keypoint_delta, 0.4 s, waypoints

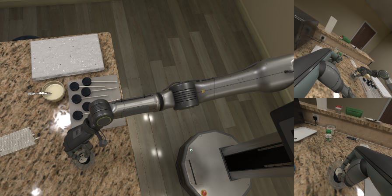R -167 875 96, 10 93 -36, -97 0 -26, 6, tips 18 39 147, 19 72 149, 8 54 75, -12 51 67, -26 50 61. L 119 689 -190, -39 36 85, 91 2 41, 114, tips 18 13 147, 25 -124 148, 5 -124 149, -15 -125 145, -33 -123 122. Camera 1855, 11 92 38, 99 -11 0

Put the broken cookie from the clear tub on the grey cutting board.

R504465504495500499504500502t500502499i500498499m500499502r500500500l501499501 L500500500
